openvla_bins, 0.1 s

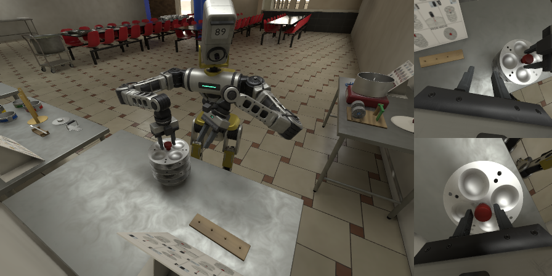R -179 30 864, 1 80 59, 82 -35 46, 47. L -15 16 742, -47 84 26, -52 -50 69, 40. Base. Camera 740, -1 -80 -60

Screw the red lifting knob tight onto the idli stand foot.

128 128 128 128 128 128 16 128 128 128 128 128 128 92 128 128 128
